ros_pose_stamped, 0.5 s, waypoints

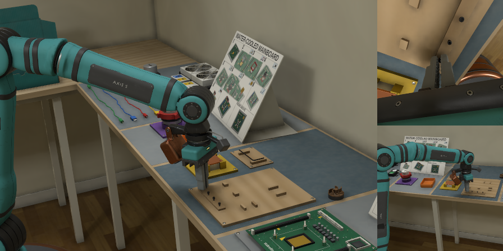R 664 265 22, 0 0 -100, 11 -99 0, 5. Camera 1596 -920 763, -59 73 -35, 79 60 -8
pose: {position: {x: 0.6645, y: 0.2646, z: 0.0220}, orientation: {x: -0.998, y: -0.057, z: 0.000, w: 0.001}}
gripper: {position: 0.0052}

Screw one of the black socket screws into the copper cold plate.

pose: {position: {x: 0.6482, y: 0.3025, z: 0.0620}, orientation: {x: -0.994, y: -0.110, z: 0.001, w: 0.001}}
gripper: {position: 0.0000}
